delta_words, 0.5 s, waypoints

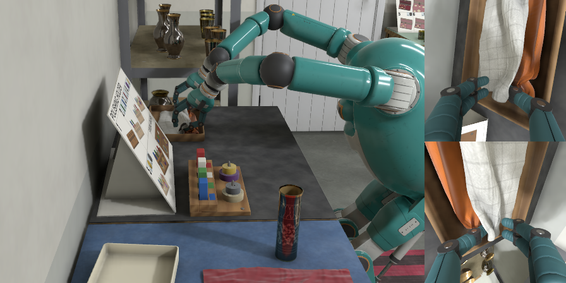R -102 615 1825, -56 80 21, -83 -55 -13, 22, tips 0 -20 145, 12 19 146, -12 19 146. L -91 617 1629, -56 81 19, 83 54 13, 21, tips 0 19 145, 12 -19 147, -12 -19 147. Base. Camera 661, 1 38 92, 100 -1 0

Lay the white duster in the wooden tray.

R right 25 up 38 away 1 tipright 1 open 2t500499500i500502500m500502500 L right 25 up 38 away 1 cw 1 tipright 1 open 4t500503500i500497500m500498500
